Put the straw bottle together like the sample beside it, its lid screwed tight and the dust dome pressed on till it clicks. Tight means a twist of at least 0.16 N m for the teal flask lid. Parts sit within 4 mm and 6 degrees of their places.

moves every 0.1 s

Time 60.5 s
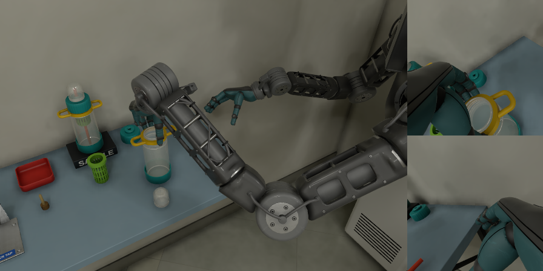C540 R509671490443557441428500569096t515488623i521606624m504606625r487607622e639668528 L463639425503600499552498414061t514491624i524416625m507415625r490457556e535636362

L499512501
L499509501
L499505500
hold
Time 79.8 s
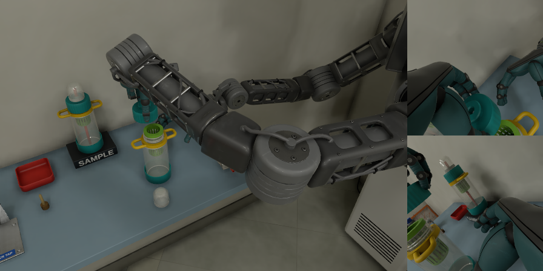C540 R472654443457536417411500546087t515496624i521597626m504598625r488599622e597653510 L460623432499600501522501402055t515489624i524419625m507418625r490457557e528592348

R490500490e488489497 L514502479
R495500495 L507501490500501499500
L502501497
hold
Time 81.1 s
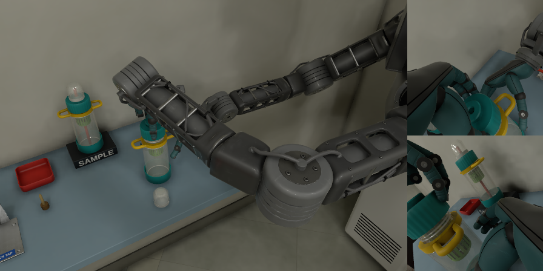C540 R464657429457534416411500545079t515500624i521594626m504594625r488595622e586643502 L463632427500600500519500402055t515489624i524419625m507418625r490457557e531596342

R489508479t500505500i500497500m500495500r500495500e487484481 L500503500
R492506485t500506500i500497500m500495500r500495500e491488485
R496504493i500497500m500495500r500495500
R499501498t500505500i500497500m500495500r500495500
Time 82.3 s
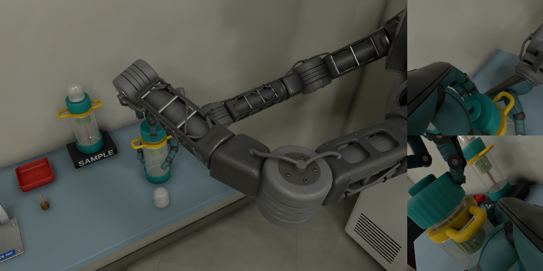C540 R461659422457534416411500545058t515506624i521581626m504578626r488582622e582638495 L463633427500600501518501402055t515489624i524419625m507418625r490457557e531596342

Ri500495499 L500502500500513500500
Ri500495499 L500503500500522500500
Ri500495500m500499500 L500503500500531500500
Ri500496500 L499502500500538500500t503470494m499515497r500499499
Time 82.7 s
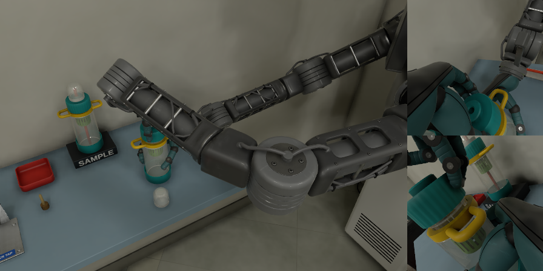C540 R461659422457534416411500545056t515507624i521575625m504579626r488582622e582638495 L463633427500600500482500402055t515489624i524419625m506418625r490457557e527597349

Ri500496500 L499502500500542499500
Rt500512500i500496499m500497499r500499500 L499502500500540499500
Rt501524498i500490498m500493498r500497500 L500502500500535500500
Rt502533495i500484497m500491498r500496499 L500502500500527500500
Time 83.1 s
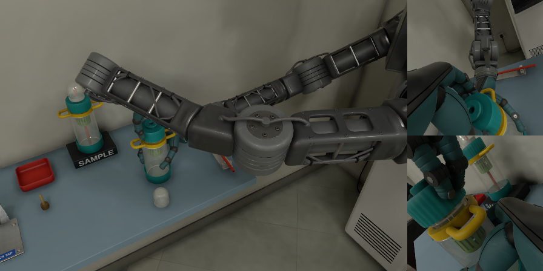C540 R461659422457534416411500545051t515511624i521574625m504578625r488581622e582638495 L463634427500600501434501425055t517489624i524419625m506419625r490456556e522596369

Rt501530495m500490498r500495499 L500502499500519500500t500470494
Rt501529494i499482496m500488497 L500502499499510500500
Rt501529495
Rr500495500
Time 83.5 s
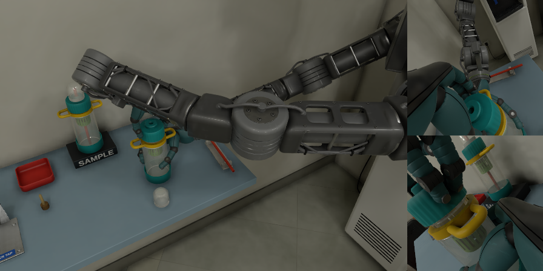C540 R461659422457534416411500545049t515512624i521574625m504578625r487581622e582638495 L463634427501600500425501434055t516489624i524419625m506418625r490456556e522595378

hold
Lt500477497i499512499m500511499
L500502500500498500500t500492500i500504500m500504500
L500502500500494500500t500501500i500499500m500499500
L500503499499485500500t501503500i500497500m500497500
L501503499499475500500t501504500i500495500m500495500
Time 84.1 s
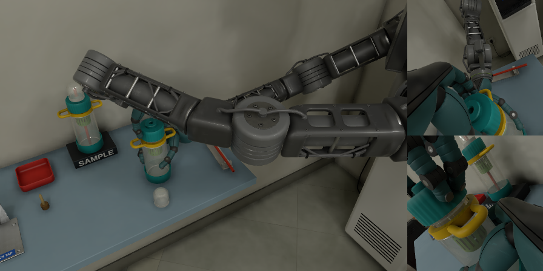C540 R461659422457534416411500545048t516512624i521574625m504578625r487581622e582638495 L463634427500600500432500427060t515491624i524417625m506416626r490456556e522596373

L501503499500463500500t501507500i500492500m500493500r500502504e508509446
L501502499500453500500t500505500i500495500r500503506
L502501500500447500500t500502500i500499500m501499500r500503507
L502500501500447500500r500501506e520497448
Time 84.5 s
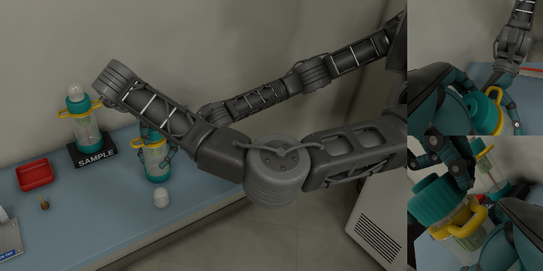C540 R461659422457534416411500545048t516513624i520574625m504578625r487581622e582638496 L462634426500600499488499401071t516496624i524410626m506410626r490460562e527599350

L502501501501450500500t499499500
L501501500501453501500r500500502
L501501500500455501500r500500501
L500500501500456501500
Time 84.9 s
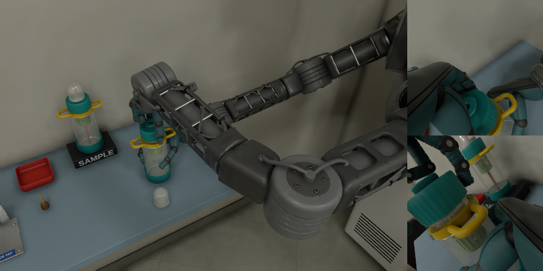C540 R461659422457534416411500545048t515513624i521574625m504578625r487581622e582638495 L463635426500600500555500416070t515496624i524411626m507411626r490460565e533596337

L500500501500456500500
Rt500528495r501494499 L500500500500453500500
L499500500500450501500
L499499500499448501500
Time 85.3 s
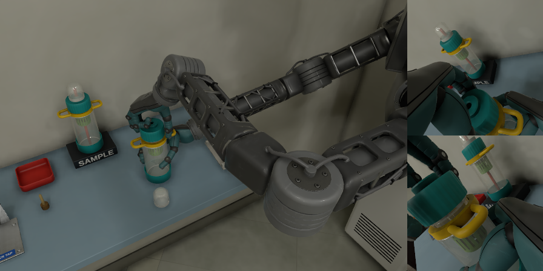C540 R461659422457534416411500545048t515513624i521574625m504578625r488581622e582638495 L463635426500600500592500461070t515496624i524411626m507411626r490460566e532595339

L499499500499447501500
L499500500499447501500
L499500500499446501500e484496545
L499499500499446500500
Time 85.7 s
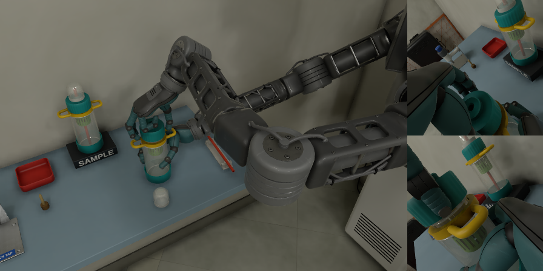C540 R461659422457534416411500545048t515512624i521574625m504578625r488581622e582638495 L463635427499600501593501536070t515496624i524411626m507411626r490460566e526594354

L500499500499447500500e489491550
L501501500499447499500e493480550
L500500500498447500500t500495500i500504500m500505500e497471553
L500499499498447500500e502467554
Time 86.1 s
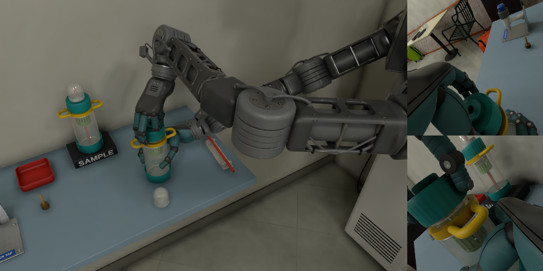C540 R461659422457534416411500545048t515512624i521574625m504578625r488581622e582638495 L463635427500600500532500595068t515495624i524412626m507412626r490460566e522587375

L500499499499449500500i500504500m500505500e507470553
L499498499500458501500t501501500i500505500m500505500e508481545
L499498499500470501500m500505500e507490535
L500500499500482500500i500505500m500506500
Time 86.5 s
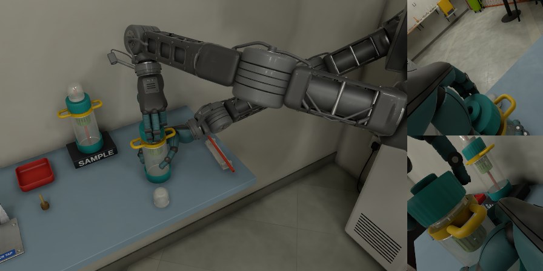C540 R461659422457534416411500545048t515512624i521574625m504577625r488581621e582638495 L463634427500600499476501597061t514494624i524418626m507418626r490460566e525578394

L500500500500491500500i500505500m500506500e503499512
Li500505500m500501499
Li500505500
Lt501497500i500501499m500502499
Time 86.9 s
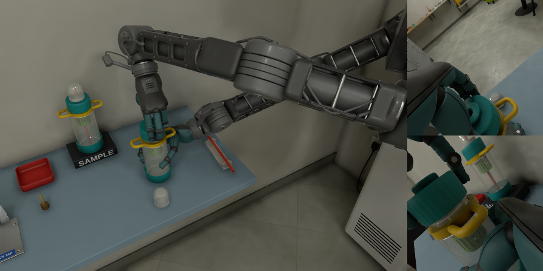C540 R461659422457534416411500545048t515513624i521574625m504577625r488581621e582638495 L463634427500600499464500593059t514496624i524423626m507421626r490460566e525577397

Lt501485500i499506499m500509499r500500499
Lt502474498i499511498m499513497r500500497
Lt503468496i498515498m499515496
L500500500500504500500r500500497
L500500500500511500500t503469496i498515497m500516496r500500497
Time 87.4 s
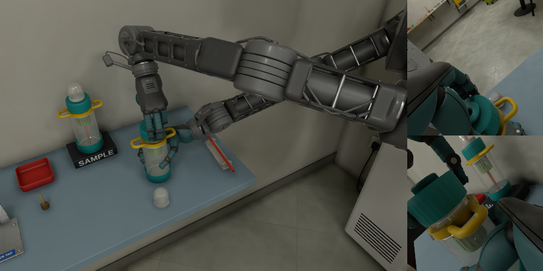C540 R461659422457534416411500545048t515513624i521574625m504577625r488581621e582638495 L463634427500600499466500594055t515493624i524424625m506422625r490460562e525577396

L500501499500522500500t502469496
L499501499500533500500r500499497
L499502499500542499500
L500502499501548499500e504477462
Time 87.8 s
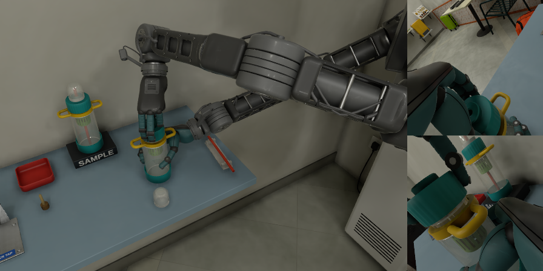C540 R461659422457534416411500545048t515512624i521574625m504577625r488581621e582638495 L462634427499600499511501599055t515494624i524424625m506423625r490459559e526570386

L500503500501551499500t501468496r500499498e504486454
L500503500500552499500e502500448
L500503501501553499500
L500504501501553499500t500468495r500499498
